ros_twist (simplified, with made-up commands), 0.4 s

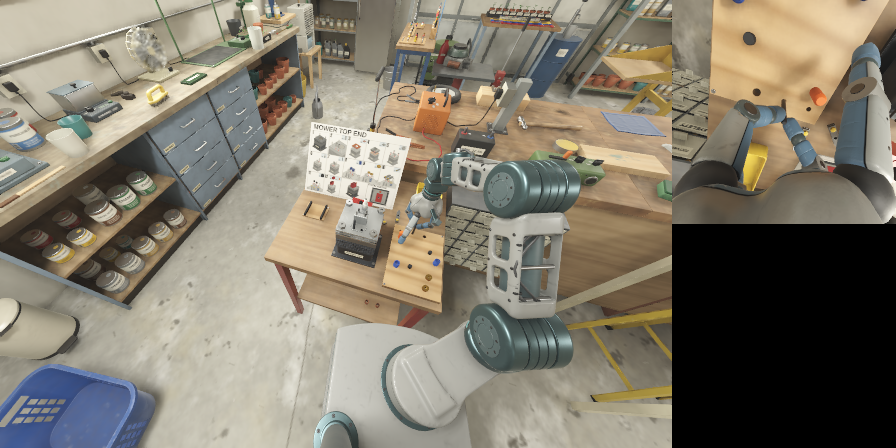R 573 -47 64, 0 0 -100, 56 83 0, 3, tips 0 -11 157, 107 0 152, 0 11 157, -106 0 151. Base. Camera 14 175 748, 60 10 -80, 16 -99 0

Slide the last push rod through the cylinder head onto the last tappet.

twist: {linear: {x: -0.078, y: 0.129, z: 0.187}, angular: {x: 0.01, y: -0.01, z: 0.69}}
gripper: {position: 0.000}
thumb: {thumb_x: 0.000, thumb_y: 0.000, thumb_z: 0.000}
index: {index_x: -0.003, index_y: 0.000, index_z: 0.002}
middle: {middle_x: 0.000, middle_y: 0.000, middle_z: 0.000}
ring: {ring_x: 0.013, ring_y: 0.000, ring_z: 0.006}
cmd_vel: {linear: {x: 0.000, y: 0.000}, angular: {z: 0.000}}
